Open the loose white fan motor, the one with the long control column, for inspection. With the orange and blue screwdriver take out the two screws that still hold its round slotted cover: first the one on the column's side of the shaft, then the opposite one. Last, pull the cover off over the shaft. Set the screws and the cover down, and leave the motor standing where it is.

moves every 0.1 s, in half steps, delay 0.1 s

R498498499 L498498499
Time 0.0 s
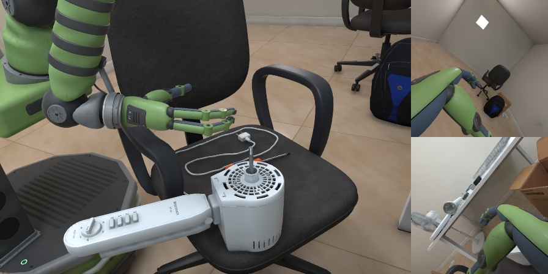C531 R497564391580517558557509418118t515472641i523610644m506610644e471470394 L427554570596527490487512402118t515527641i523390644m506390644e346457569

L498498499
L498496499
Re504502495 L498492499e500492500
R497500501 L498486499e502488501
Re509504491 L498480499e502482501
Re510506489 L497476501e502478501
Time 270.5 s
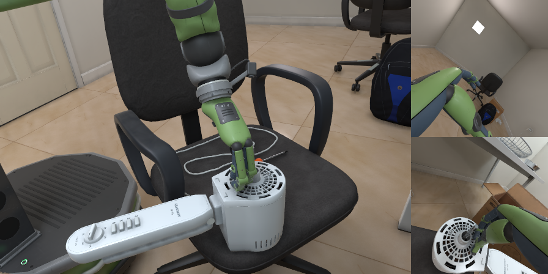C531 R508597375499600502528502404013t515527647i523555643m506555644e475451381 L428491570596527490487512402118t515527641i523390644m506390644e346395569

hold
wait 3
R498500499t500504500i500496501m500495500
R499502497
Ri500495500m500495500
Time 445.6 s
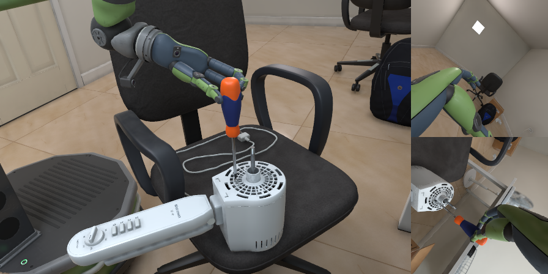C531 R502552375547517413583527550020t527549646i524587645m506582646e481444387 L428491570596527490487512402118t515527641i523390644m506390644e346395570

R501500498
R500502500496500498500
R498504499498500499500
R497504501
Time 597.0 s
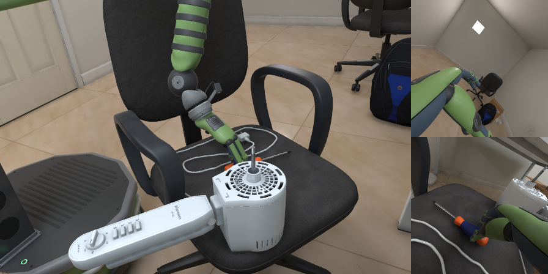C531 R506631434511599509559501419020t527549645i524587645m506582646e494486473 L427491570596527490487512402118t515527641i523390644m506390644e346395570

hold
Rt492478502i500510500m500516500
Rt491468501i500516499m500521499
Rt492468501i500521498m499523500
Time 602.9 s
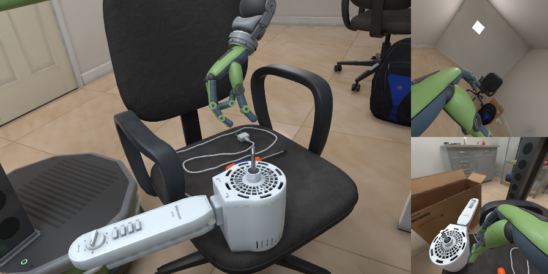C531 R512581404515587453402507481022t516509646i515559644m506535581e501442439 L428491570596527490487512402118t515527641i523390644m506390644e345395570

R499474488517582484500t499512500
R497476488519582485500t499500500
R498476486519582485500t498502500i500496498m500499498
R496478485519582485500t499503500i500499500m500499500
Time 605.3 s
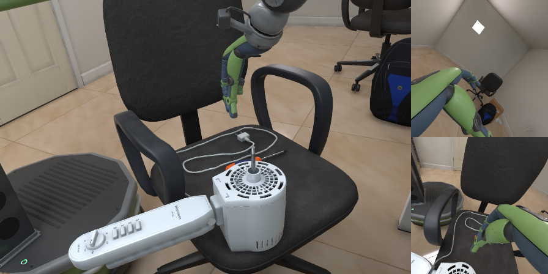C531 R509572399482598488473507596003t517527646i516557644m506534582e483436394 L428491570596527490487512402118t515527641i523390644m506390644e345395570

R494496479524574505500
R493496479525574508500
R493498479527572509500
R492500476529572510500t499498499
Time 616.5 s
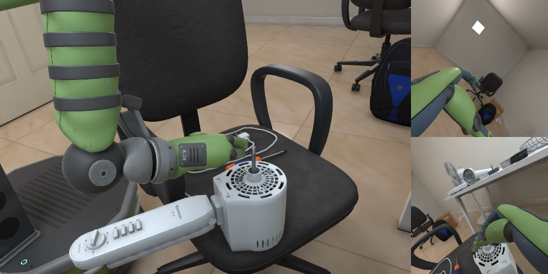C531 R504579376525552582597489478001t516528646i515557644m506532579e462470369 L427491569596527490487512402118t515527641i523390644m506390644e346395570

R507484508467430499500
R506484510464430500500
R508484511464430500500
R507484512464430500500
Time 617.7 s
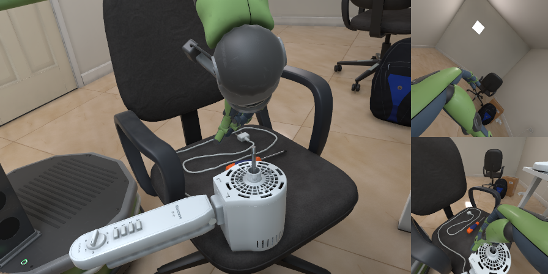C531 R504575379461587530560500580000t517530646i515557644m506533580e485457393 L428491570596527490487512402118t515527641i523390644m506390644e346395570

R505494507490430471500
R505496504493430468500
R504496506493430468500e518472536
R503494504494430466500
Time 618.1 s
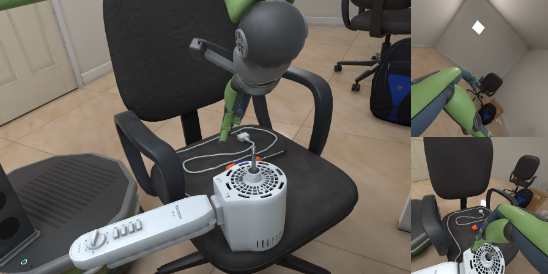C531 R505575379469595508520499598000t517530646i515557644m506533580e489452399 L428491570596527490487512402118t515527641i523390644m506390644e346395570

R503496504493430468500t498497500
R502496501493430468500
R501500503495430469500t498497500e503464512
R501508503494432471500e484460479
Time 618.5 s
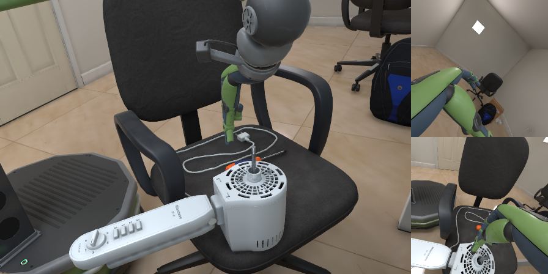C531 R507575378487599496482502598001t517529646i515557644m506533580e491447404 L428491570596527490487512402118t515527641i523390644m506390644e345395570

R502520501496438471500e462466441
R507538499496450476500e456494425
R512558499497464483500e464530433
R516566499e474554449
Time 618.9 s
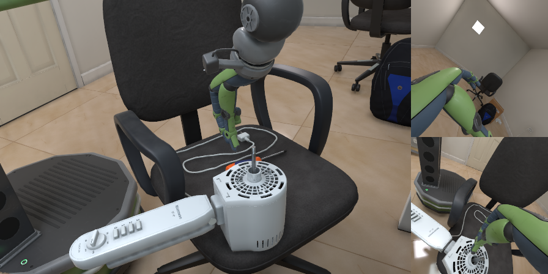C531 R508578378502600492454508589001t517528646i515557644m506533580e487441398 L428491570596527490486512402118t515527641i523390644m506390644e346395570

R512564499498490495500e481560462
R507544499
hold
hold
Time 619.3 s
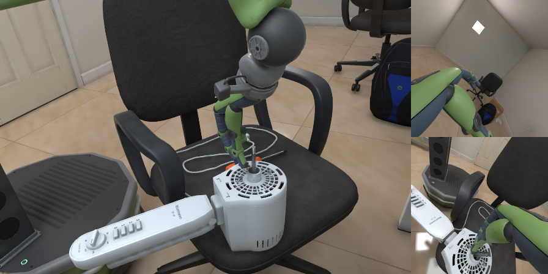C531 R510589378507599491447511584001t517528646i515557644m506533580e484449391 L428491570596527490487512402118t515527641i523390644m506390644e346395570

hold
hold
R497510496500510500500e491514487
R498522495500518500500m500501502e483526476
R496530494500522500500e482534473
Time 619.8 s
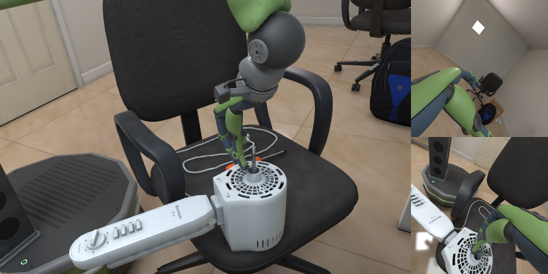C531 R511590378507599491447511584001t517528646i515557644m506533580e483451390 L428491570596527490487512402118t515527641i523390644m506390644e346395570

R497532496501520498500
R498526499
R498524499
R498516499
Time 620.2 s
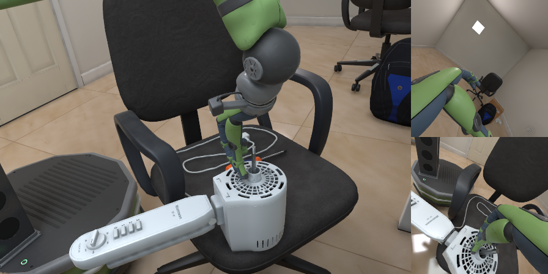C531 R510595378506599490457511589001t517528646i515557644m506533580e481456386 L428491570596527490487512402118t515527641i523390644m506390644e346395570

R497512501
hold
hold
Rt499498499i500499500
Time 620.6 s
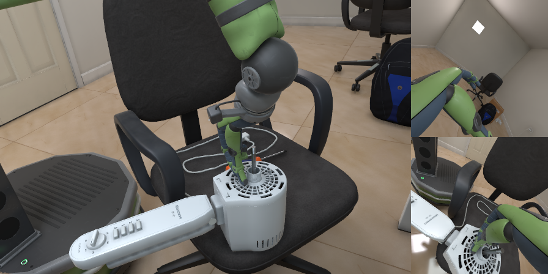C531 R510598378506599491458511590001t517528646i515556644m506533580e480458386 L428491570596527490487512402118t515527641i523390644m506390644e346395570

hold
Ri500498500
hold
Ri500498500
R501498498t498503499i500495500
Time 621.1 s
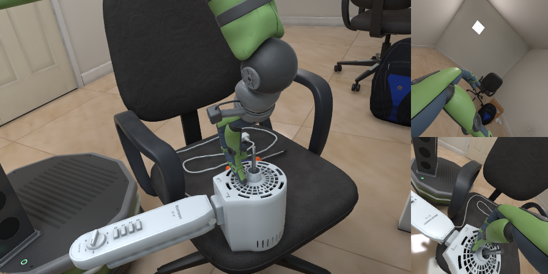C531 R510598378506599491458511590000t517530646i515555644m506533580e480458386 L428491570596527490487512402118t515527641i523390644m506390644e346395570

hold
R503498499t498503499i500495500
Rt499499500i500498499
Rt499499500i500497499m501500500
Rm500500499
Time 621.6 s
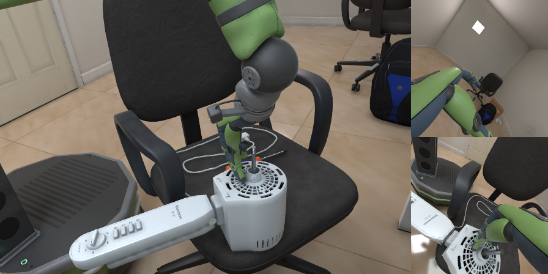C531 R510597378506599491457511590000t517534646i515553645m506533581e480458386 L427491570596527490487512402118t515527641i523390644m506390644e346395570

Rm500500498
Rt498500500i500497499
Rt498501500m500500498
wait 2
Rm501500498
R499496497
hold
Rm500500498
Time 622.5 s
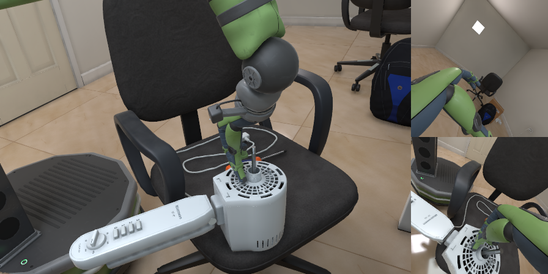C531 R511597378506599491458511590000t517534646i515552644m507534579e480458386 L428491570596527490487512402118t515527641i523390644m506390644e346395570

Rt498501500i500497499
hold
hold
hold
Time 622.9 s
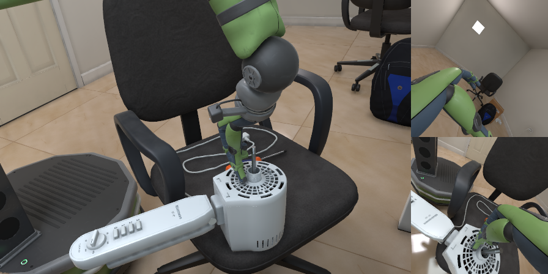C531 R511597378507599490458511590000t516535646i515550644m507533578e480458386 L428491570596527490487512402118t515527641i523390644m506390644e346395570

Rt499501500
hold
hold
R498490499i500499500m500500499
R498480499t498497500i500501500m500500501
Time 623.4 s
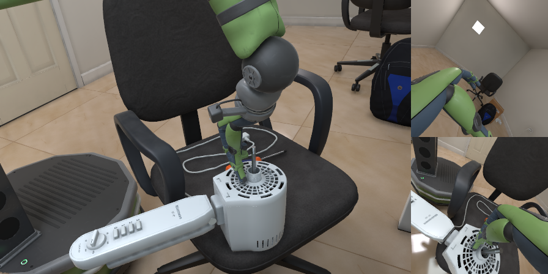C531 R511597378507599490458511590000t517535646i515550644m507533578e480458386 L428491570596527490487512402118t515527641i523390644m506390644e346395570

R498468499t498494500i500504500m500500502
R499460502t498493500i500504500m500500502
R497458501
R497462501
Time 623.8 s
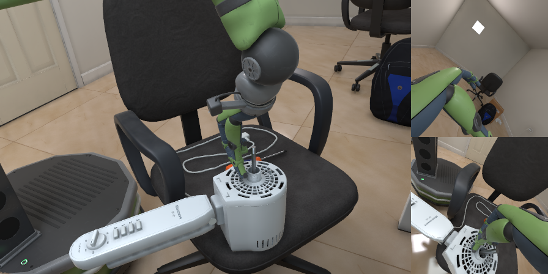C531 R511593378507599490458512590000t516531646i515553644m506533580e480454386 L428491570596527490487512402118t515527641i523390644m506390644e346395570

R496474500
hold
hold
hold
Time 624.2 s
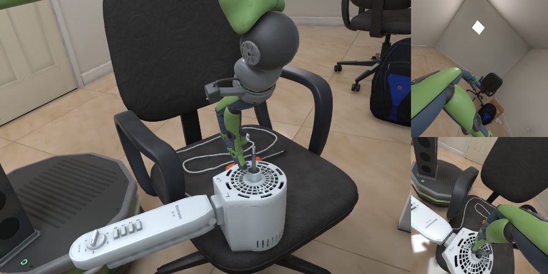C531 R510589378507599490458512590000t516530646i515554644m506533580e480449386 L428491570596527490487512402118t515527641i523390644m506390644e346395570

hold
R494470499t499499500i500499500
R489444499501502503500
R487424500503518508500
R484426501505534518500
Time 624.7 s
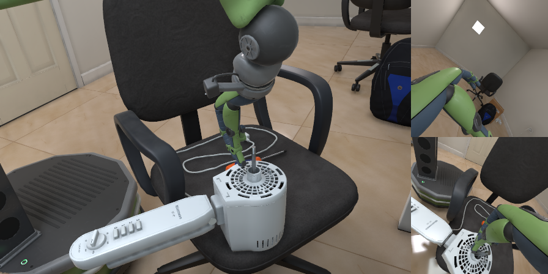C531 R510586378506599490458511590000t517530646i515553644m506533580e480446386 L428491570596527490487512402118t515527641i523390644m506390644e346395570

R487446500507552526500m500501501
R492470498509562531500
R495486497511568532500
R495494497511570532500t499499499
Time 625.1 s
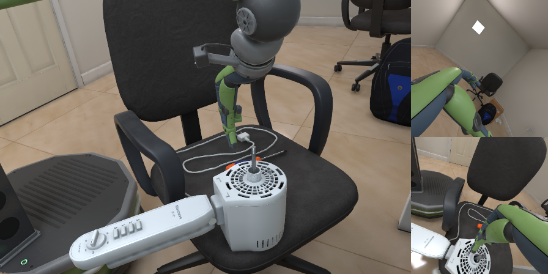C531 R507576378493600493478505598000t517530646i515553644m506533580e478441385 L427491570596527490487512402118t515527641i523390644m506390644e346395570

R493496496511570532500
R495498497510570534500m500501501
R493500496510570534500
R493500496510570534500
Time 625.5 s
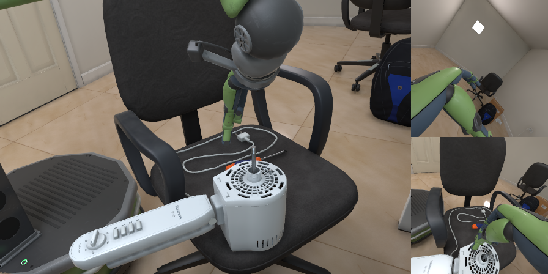C531 R506576378475597505517499599000t517533646i515553644m506533580e477446383 L428491570596527490487512402118t515527641i523390644m506390644e346395570

R492500494514570531500t498496500
R492500494515570528500
R492502489519570525500
R492504489523570520500
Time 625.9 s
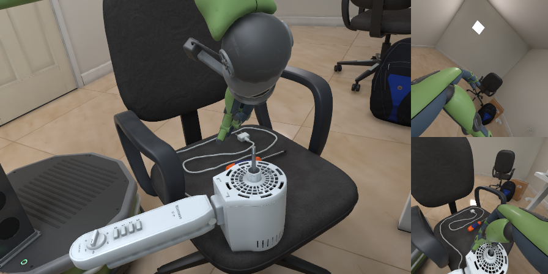C531 R504575379463590524553499585000t517531646i515553644m506533580e474451379 L428491570596527490487512402118t515527641i523390644m506390644e346395570

R494506486528570516500
R494508486531572509500
R494508486533570505500
R492510485535570501500t498498500
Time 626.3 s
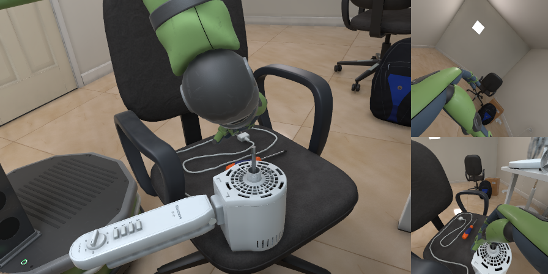C531 R504576378468581549581496558000t517531646i515553644m506533581e467456372 L428491570596527490487512402118t515527641i523390644m506390644e346395570

R493510488536570500500e437540456
R493512488537570498500e454540471
R492512489537570498500e472538484
R492512489536570500500e489538495
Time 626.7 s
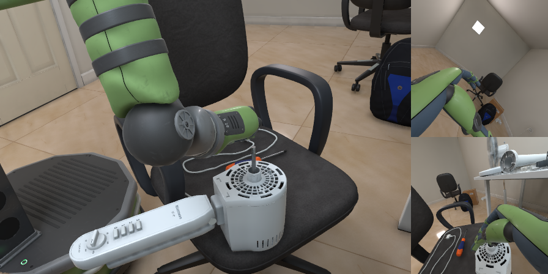C531 R504577378491569572597489522000t517531646i515553644m506533581e457462365 L427491570596527490487512402118t515527641i523390644m506390644e346395570

R491514491536570500500e498534504
R491516491536570500500e503534508
R492520494534570499500e496540503
R494528495531566500500e496544505
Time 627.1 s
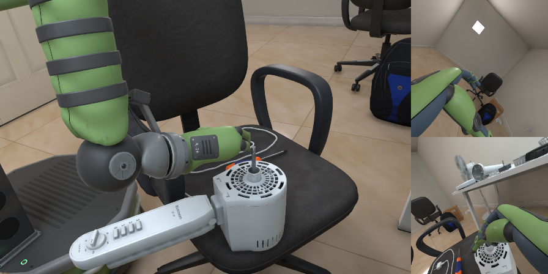C531 R505578377521553582598489482000t517531646i515553644m506533581e456467365 L427491569596527490487512402118t515527641i523390644m506390644e346395570

R499540493527556500500e489556504
R505554494521542499500
R512562495513526500500
R513558495
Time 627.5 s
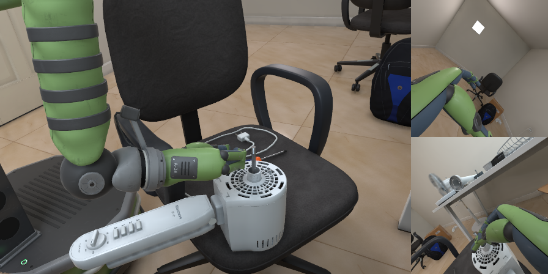C531 R506584375548540578587494450000t517531646i515553644m506533581e455475366 L427491569596527490487512402118t515527641i523390644m506390644e346395570

R508538497
R504520500
hold
hold
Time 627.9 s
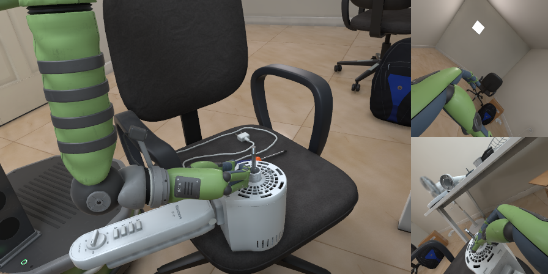C531 R508591375552537577584496446000t517531646i515553644m506533581e453484367 L427491569596527490487512402118t515527641i523390644m506390644e346395570

hold
hold
R495506497495498491500
R494516495491498487500
R494524495491498487500
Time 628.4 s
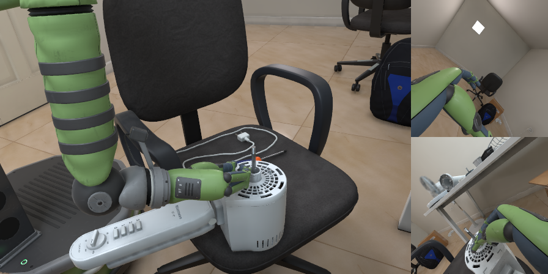C531 R508592375552537577584495446000t517531646i515553644m506533581e453484367 L427491570596527490487512402118t515527641i523390644m506390644e346395570

R497524496
R498520499
R500516500
R500512500
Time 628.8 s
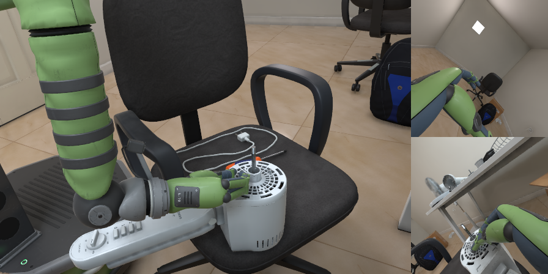C531 R508595374553537576584488447000t517531646i515553644m506533581e451491368 L427491569596527490487512402118t515527641i523390644m506390644e346395570

hold
R500502500
hold
hold
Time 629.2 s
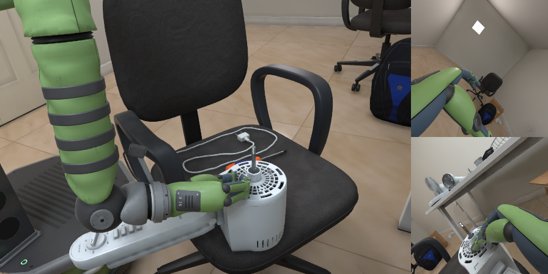C531 R508597374554537576584488447000t517531646i515553644m506533581e450493369 L427491569596527490487512402118t515527641i523390644m506390644e346395570

R501498507
R505500512
R506502514
R505504509
R502506505
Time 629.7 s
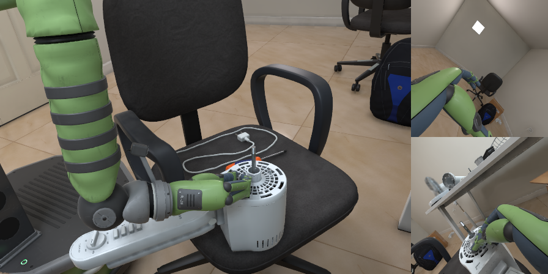C531 R509598375554537576584488447000t517531646i515553644m506533581e451493369 L427491569596527490487512402118t515527641i523390644m506390644e346395570

R499506502
R499504502
Rt499498499
hold
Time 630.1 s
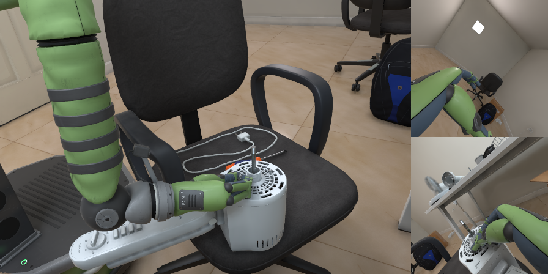C531 R509599376554537576584488447000t517531646i515553644m506533581e451494370 L427491569596527490487512402118t515527641i523390644m506390644e346395570

Rt498498499
Rt497496500
hold
R500498500500496500500t496495500
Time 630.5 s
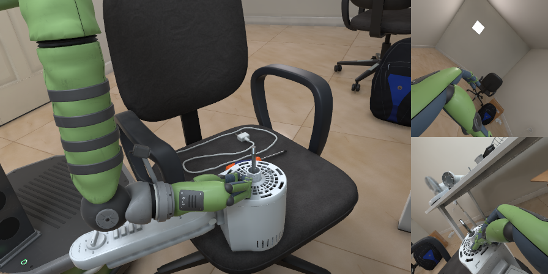C531 R509599376554537576584488447000t517532646i515553644m506533581e451494370 L427491569596527490487512402118t515527641i523390644m506390644e346395570

R500496500500490500500t496495500
R501496498500482500500
R502496496500474500500t495495499
R505498494500468500500
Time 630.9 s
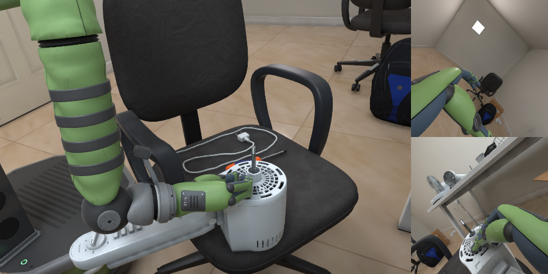C531 R509599376550537578586488450000t516530646i515552644m506533581e451494370 L427491569596527490487512402118t515527641i523390644m506390644e346395570

R506498492500464500500m500501501
R506498492500464500500t497497499i499501500
R505498494501468498500
R504498497500476500500t497496499
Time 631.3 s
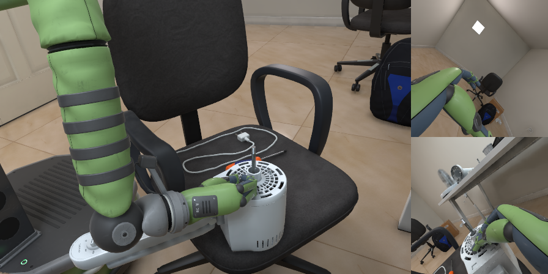C531 R509598375535537586594488467000t515530646i515553644m506533581e451500373 L427491569596527490487512402118t515527641i523390644m506390644e346395570

R501500498
R500500500500492500500t497495499
Ri500501501
Rt497494499i501501501
